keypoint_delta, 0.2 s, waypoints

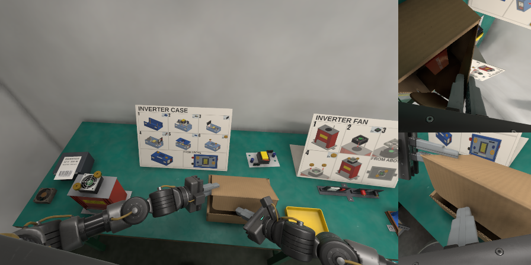R 142 681 234, -52 64 56, 74 1 67, 0. L 60 665 316, 84 36 41, 6 -81 59, 5. Base. Camera 811, 0 75 66, 100 0 0

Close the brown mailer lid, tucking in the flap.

R501501502497500497503500503 L501500499500502498500495503
